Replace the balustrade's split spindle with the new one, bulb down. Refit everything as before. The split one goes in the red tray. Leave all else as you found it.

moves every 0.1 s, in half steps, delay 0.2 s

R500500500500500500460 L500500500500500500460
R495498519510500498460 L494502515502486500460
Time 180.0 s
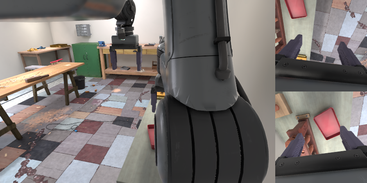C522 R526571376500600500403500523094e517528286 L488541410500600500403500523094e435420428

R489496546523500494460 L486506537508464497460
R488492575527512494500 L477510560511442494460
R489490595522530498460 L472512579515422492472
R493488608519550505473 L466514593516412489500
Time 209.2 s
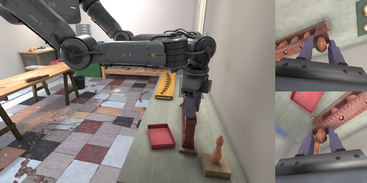C522 R545570372500600500585500553039e455518378 L563571447500600500590500544040e481516482

R500500500500606500500 L500500502498606500500e528474508
R500500500500606500500 L500498500498608500500
R500500500498608500500 L500498500500608500500
R500500500498608500500 L500500498500606500500
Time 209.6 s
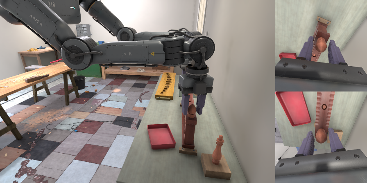C522 R545571372500600501599500485039e455518379 L563571448500600500597500475040e487511484

R500500500500608500500 L500500500500606502500
R502500500500606500500e511492506 L500500500500608502500
R502500498498606500500 L500500500500608500500
R500500500498608500500 L500500500500606500500
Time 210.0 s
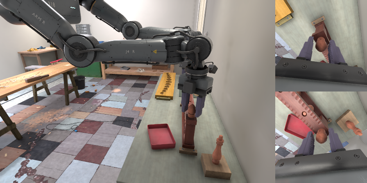C522 R545571372500600501556500417039e457516381 L563571448500600500547500412040e494503486

R500498502500608500500 L500498502500606500500
R500500500500606500500 L502498500498608500500
R500500498500606500500 L500500498498608502500
R500500500500600500500e521472517 L500500500500600500500e508484501
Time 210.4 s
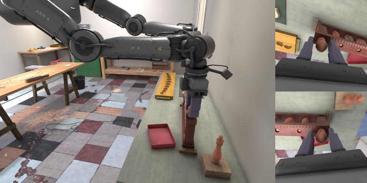C522 R545571372500600500478500403039e462511384 L563571448500600500468500405040e498497487

R500500500500562502500 L500500502500562500500
R498500500498520502500 L498502500
R500498500498502500500
R500500500500500500460 L500498498500500500460
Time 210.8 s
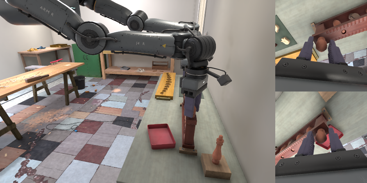C522 R545570372500600500435500424039e465507386 L563571448500600500427500431040e499494487

hold
hold
R500500500500498500500 L502500500
hold
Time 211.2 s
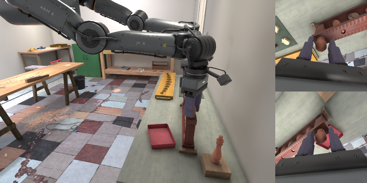C522 R545571372500600500435500424034e465507386 L563571448500600500427500431039e499494487

hold
hold
hold
R500500500500456500500 L500500500500454500500
R500500500500410500500 L500500500500410498500
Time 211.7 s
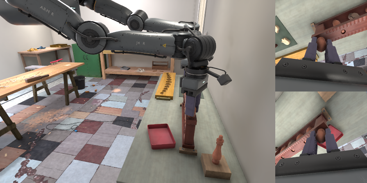C522 R545571372500600500435500424025e465507386 L563571448499600500427500431025e499494487

R500500500500394500500 L500500500500396498500e484530501
R500500500500394500500 L500500500500394500500
R500500500500394500500 L500500500500394500500
R500500500500394500500 L500500500500394500500
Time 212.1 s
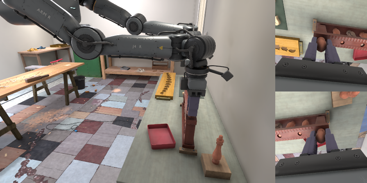C522 R545571372500600500512500401025e460513383 L563571448500600500502500400025e497499487

R500500500500392500500 L500500500500394500500e476534492
R500500500500394500500 L500500500500394500500
R500500500500394500500 L500500500500394500500
R500500500500394500500 L500500500500394500500
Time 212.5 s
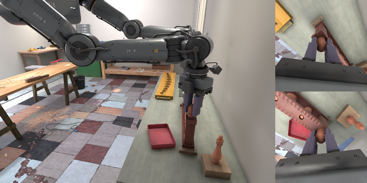C522 R545570372500600500574500433025e457517380 L563571448500600500567500426025e492506486

R500500500500394500500 L500500500500394500500
R500500500500394500500 L500500500500394500500
R500502500500394500500 L500502500500396500500
R500502500500396500500 L500502500498396500500
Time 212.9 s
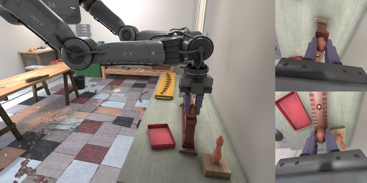C522 R545570372500600500600500507025e455518379 L563571448500600500600500497025e486512483

R500502500500396500500 L500502500498394500500
R500502500500394500500 L500502500500394500500
R500502500500394500500e512486488 L500502500500396500500
R500502500500394500500 L500502500500396500500
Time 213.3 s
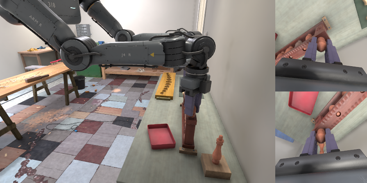C522 R545570372500600500564500577025e455518378 L563570448500600500571500570025e481517482

R500502500500394500500 L500502500500394500500
R500502500500396500500 L500502500500394500500
R500502500500396500500 L500502500500396500500
R500502500500394500500 L500502500500396500500
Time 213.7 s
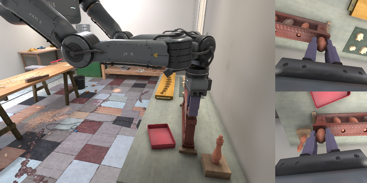C522 R545570372500600500489500599025e459514375 L563570448500600500499500600025e479518481

R500502500500394500500 L500502500500394500500
R500502500500394500500 L500502500500394500500
R500502500500396500500 L500502500500396500500
R500502500500396500500 L500502500500396500500
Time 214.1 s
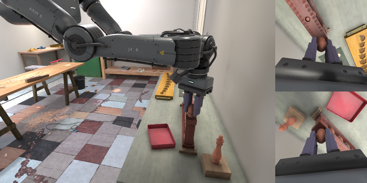C522 R545570372500600500414500552025e463508371 L563570448500600500420500561025e479517480

R500502500500394500500 L500502500500394500500
R500502500500394500500 L500502500502394500500
R500502500500396500500 L500502500502396500500
R500502500500396500500 L500502500500396500500
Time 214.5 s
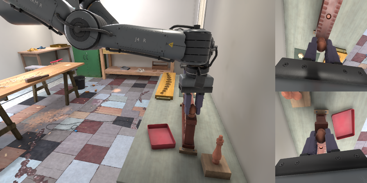C522 R545570372500600500401500484025e467500366 L563570448500600500400500494025e481514476

R498502500500394500500 L500502500500394500500
R498502500500394500500 L500502500500394500500
R500502498500396500500 L500502500500396500500
R500502498500396500500 L500502500500396500500
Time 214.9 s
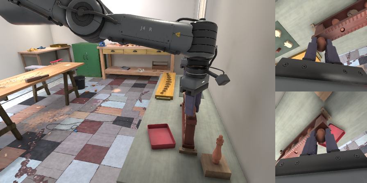C522 R545570372500600500443500418025e470495364 L563570448500600499435500424025e484508471

R500502500500394500500 L500502500502394500500e513468478
R500502500500400500500 L500502500502402502500
R500502500500438500500 L500502500500440500500
L500502500500480500500
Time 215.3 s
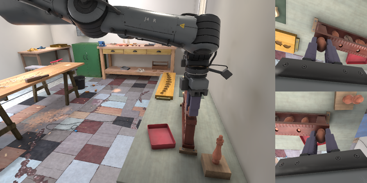C522 R545570372500600500518500402025e472491364 L563570448500600500507500400025e487501466

R500502500500498500500 L500502500500498500500
hold
hold
R500484500500522500500 L500484500500522498500e494518513
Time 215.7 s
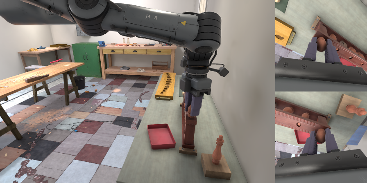C522 R545570372500600500528500404025e472490364 L563570448500600500517500401025e487500465

R500470498500542498500 L500470500499544496500e490534528
R499472492499546496500 L494474499499550496500e487542534
R496484488499542496500e485530492 L488484500499546494500e483542533
R494490487501540496500e477550508 L484490499499544492500e481540531
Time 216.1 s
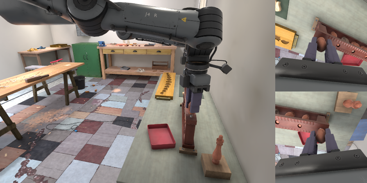C522 R545565371502600500500500400025e471491362 L563566448503600500488500401025e486506470

R494490487501540496500e473556519 L484492499501542492500e481536531
R492494477499548496500e472558525 L480494499502550489500e476542538
R490496465500570490500e457574533 L469496497503572479500e456564554
R482502452504588485500e437592539 L455500495508592472500e433578562
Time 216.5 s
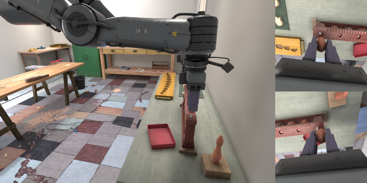C522 R544563368505600500472501404025e466503365 L559564447509600499458503409025e481515477

R475504445506596485500e428588532 L446502495513598469500
R477502445508596485500e436566515 L450502492518598471500
R481506448510596488500e447546499 L454510491522598476500
R484516450513596492500e458532489 L454518489527598481500
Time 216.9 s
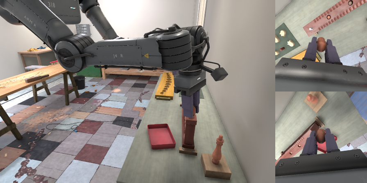C522 R539564355515599497412512453025e452520371 L547564446529595494408526470025e465530490

R483528458513594496500 L456530491529596491500
R484538466514594502500 L462540488531596501500
R489548480513594506500 L469546487532598511500
R494554489511594508500 L476550488529598518500
